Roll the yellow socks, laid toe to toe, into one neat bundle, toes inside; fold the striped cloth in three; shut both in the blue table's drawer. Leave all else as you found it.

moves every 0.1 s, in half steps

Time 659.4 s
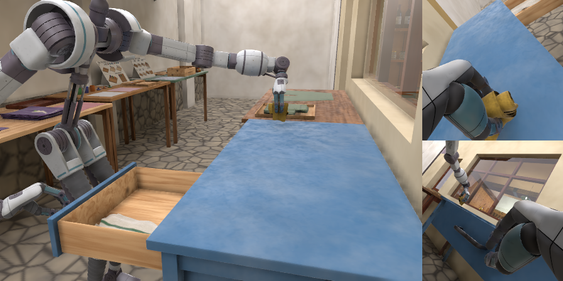C517 R375640505567564537556423531006t521545653i530571655m506572654e270574552 L589597706500600501511499599024t522466653i530423654m506422654e489528729

L483456476
hold
Lt500498499i500502499m500502500
hold
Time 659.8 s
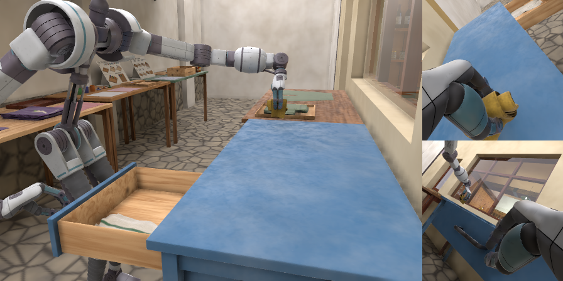C517 R375640505567564537556423531006t521545653i530571655m506572654e270574552 L588594704500600500511500599023t522466653i530423654m506422654e486527734

L500500500498500501500
Li500501500
hold
L499500498
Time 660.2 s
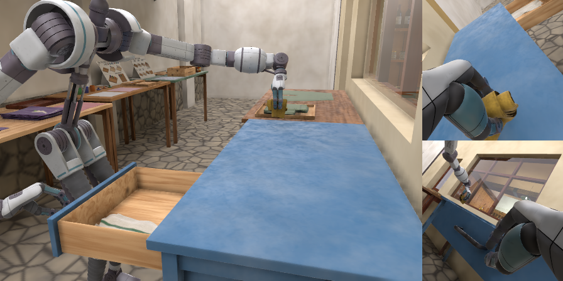C517 R375640505567564537556423531006t521545653i530571655m506572654e270574552 L588594704500600500511500599023t522466653i530423654m506423654e486527733

L492498486
L478496467
L451490433500502500500e463496544
L427484400e452494556
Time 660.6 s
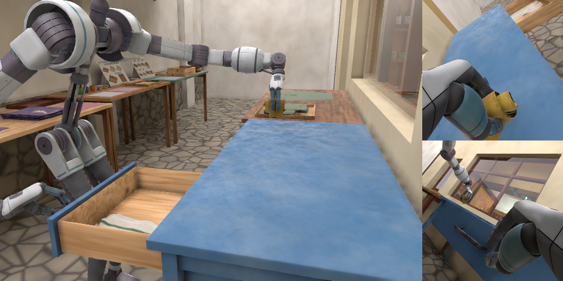C517 R375640505567564537556423531006t521545653i530571655m506572654e270574552 L583593697500600500512500599023t522466653i530423654m506423654e482527738

L408482377500504500500e450492556
L398486369e457496546
L395486368498504501500e464494535
L396486370e470494527
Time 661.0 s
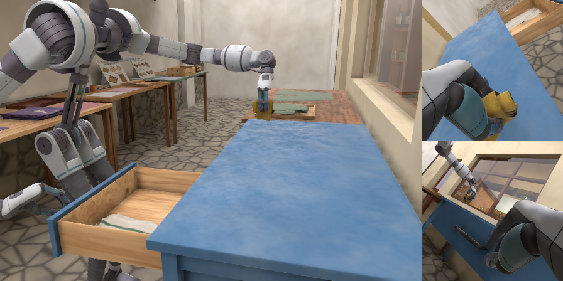C517 R375640505567564537556423531006t521545653i530571655m506572654e270574552 L561589668501600501514499599023t522466653i530423654m506423654e473525748

L394492370497504503500e482498516
L392492373e490502509
L392490371496504501500e498504501
L392494371e506510492
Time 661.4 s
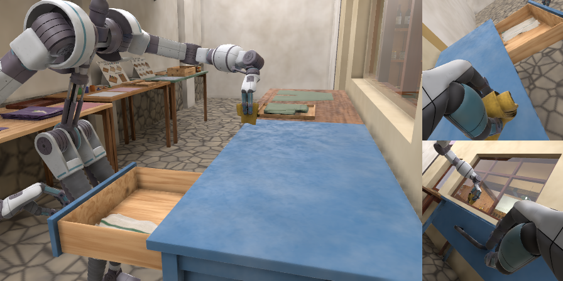C517 R375640505567564537556423531006t521545653i530571655m506572654e270574552 L539588643500600500516499599023t522466653i530423654m506423654e471525750

L392494371498504501500e514512483
L390500373499504502500e524518474
L390498373e529522464
L390500373498504501500e535528456
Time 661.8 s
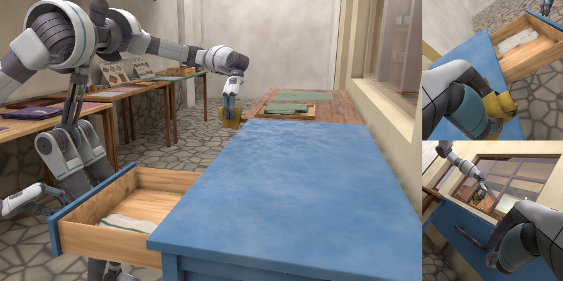C517 R375640505567564537556423531006t521545653i530571655m506572654e270574552 L517587618500600500518500598023t522466653i530423654m506423654e475528745

L390504373498504501500e542532444
L390510373e547540432
L392512373498502501500e550544421
L392518373498504501500e550548408
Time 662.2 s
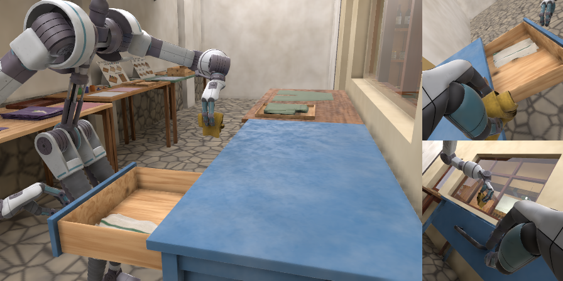C517 R375640505567564537556423531006t521545653i530571655m506572654e270574552 L495589592500600500520500598023t522466653i530423654m506423654e485536731

L395528374
L397534376
L400548377
L405562380
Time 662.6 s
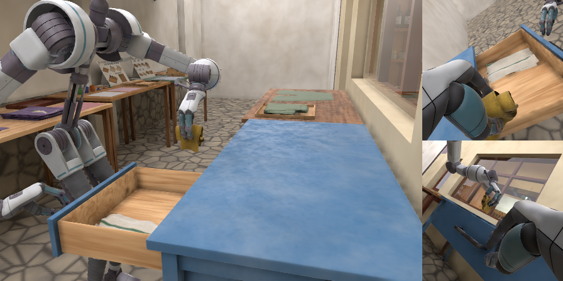C517 R375640505567564537556423531006t521545653i530571655m506572654e270574552 L474597567500600500521500598023t522466653i530423654m506423654e493548709

L418586390e503582387
L433606405e489580403
L457586439
L483542476
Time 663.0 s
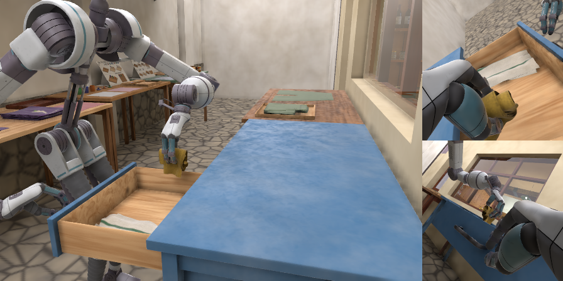C517 R375640505567564537556423531006t521545653i530571655m506572654e270574552 L462613551499600500521500598023t522466653i530423654m506423654e493563688

hold
hold
L501502502
hold
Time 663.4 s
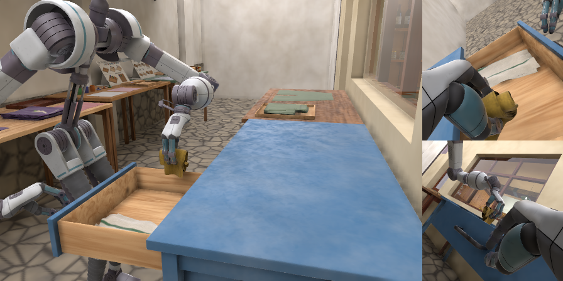C517 R375640505567564537556423531006t521545653i530571655m506572654e270574552 L462614551500600499521501598023t522466653i530423654m506423654e492564688

hold
L495564489
L489620478
L487628477
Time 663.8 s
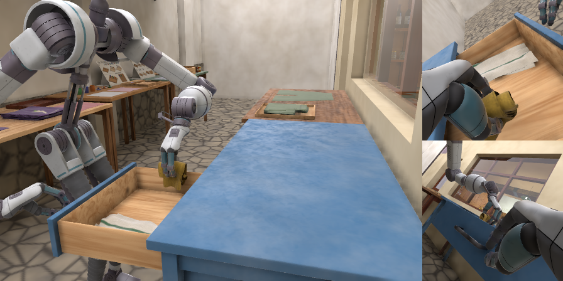C517 R375640505567564537556423531006t521545653i530571655m506572654e270574552 L460628548499600500521501598023t522466653i530423654m506423654e489570687

L493582477
L492558473
L489552470
L489544462e491520461
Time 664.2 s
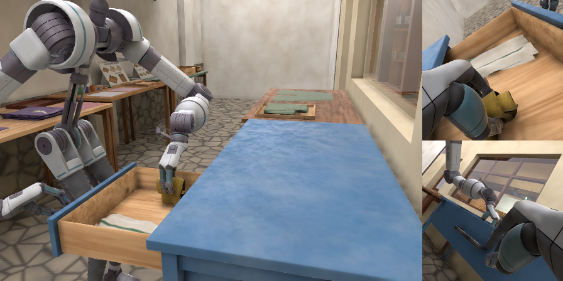C517 R375640505567564537556423531006t521545653i530571655m506572654e270574552 L459639544499600499521501598023t522466653i530423654m506423654e484577681

L488540458
L487534454
L487532454
L490522457
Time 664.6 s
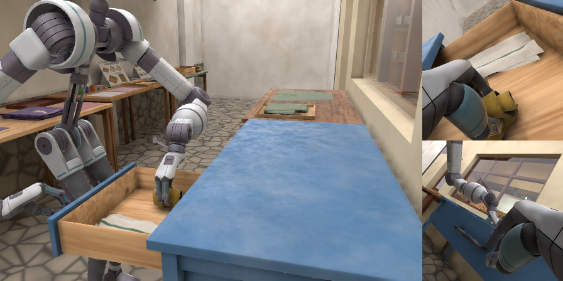C517 R375640505567564537556423531006t521545653i530571655m506572654e270574552 L456647533499600499521501598023t522466653i530423654m506423654e482581672

L491516467t499499500
L495508483t499505501i500493501m500493501
Lt499516501i500480501m500482501
L500500500t500522500i500474500m500480500
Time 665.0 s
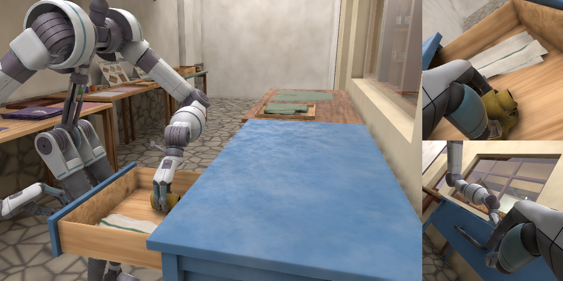C517 R375640505567564537556423531006t521545653i530571655m506572654e270574552 L455649530500600499521501598046t521476654i530409656m506410655e481582668

Lt500519499i500480499m500482499
Lm500487499
Lt500504500
hold
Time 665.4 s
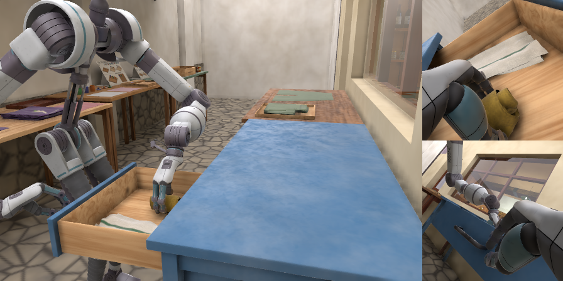C517 R375640505567564537556423531006t521545653i530571655m506572654e270574552 L455649530500600499521501598077t521491653i530394655m506394654e481582668

Lt500499500
Lt500499500
L500494500
L501470502
L504438505
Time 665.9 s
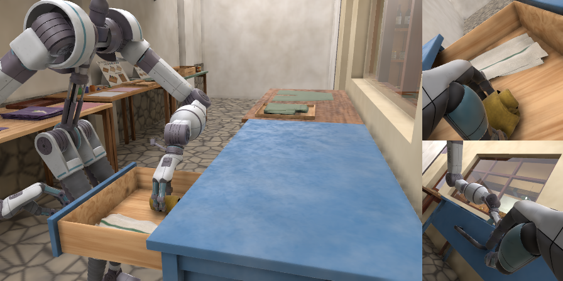C517 R375640505567564537556423531006t521545653i530571655m506572654e270574552 L455645530500600499521501598076t521490653i530394655m506394654e482582668

L508406514
L513388523e541450519
L519382538
L527386550
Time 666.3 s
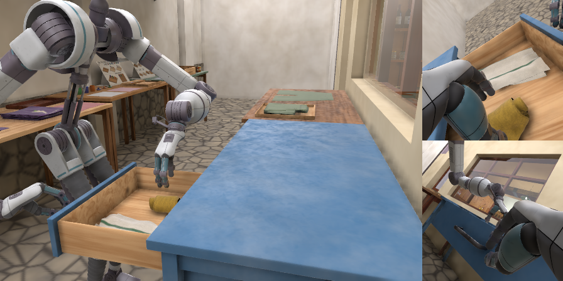C517 R375640505567564537556423531006t521545653i530571655m506572654e270574552 L458623536500600499521501598076t521490653i530394655m506394654e489573673

L531396564
L538402572
L543412583
L545420589
